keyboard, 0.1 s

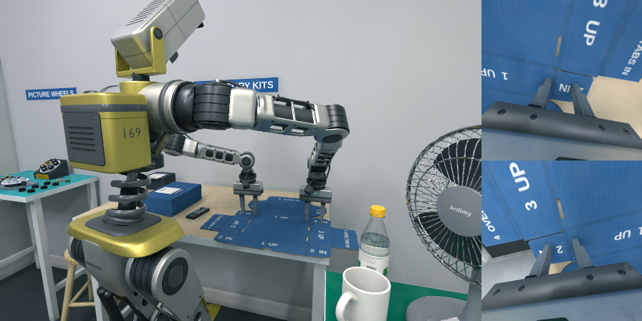R 268 400 924, -1 100 1, -94 -1 33, 40. L 29 399 1005, 4 100 -2, -94 4 34, 40. Base. Camera 415, 0 19 98, 100 1 0

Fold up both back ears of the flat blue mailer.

R> a2 w1 x1 L> a1 w3
